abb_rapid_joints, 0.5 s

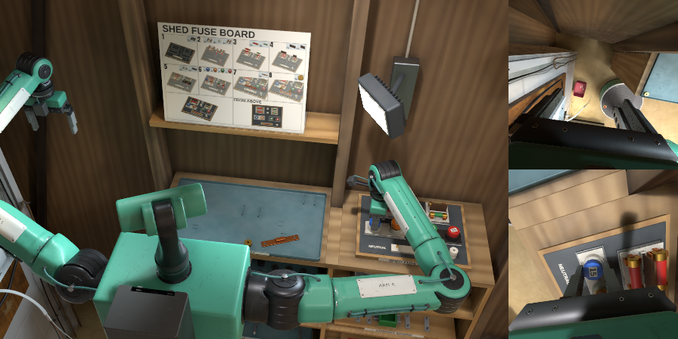R joints 74 78 -67 105 -91 98 123, 508 -491 58, 0 0 -100, 99 -11 0, 33. L joints 152 62 -126 90 116 -111 24, 499 477 342, 0 0 -100, 0 -100 0, 110. Torso joints 499. Base. Camera -673 -312 1387, 71 12 -69, 15 -99 -2
T_ROB_R: MoveAbsJ [73.8,78.2,-67.0,105.5,-91.2,97.7,122.9], vmax, fine, tool0;
T_ROB_R: g_MoveTo 33.1;
T_ROB_L: MoveAbsJ [151.8,62.3,-125.7,89.6,115.9,-111.1,23.5], vmax, fine, tool0;
T_ROB_L: g_MoveTo 110.0;
Set_torso [499.3];
Set_base [0.0,0.0,0.0];

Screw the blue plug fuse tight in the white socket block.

T_ROB_R: MoveAbsJ [73.8,78.2,-67.0,105.5,-91.2,97.7,123.2], vmax, fine, tool0;
T_ROB_R: g_MoveTo 48.1;
Set_base [-0.1,0.1,0.0];
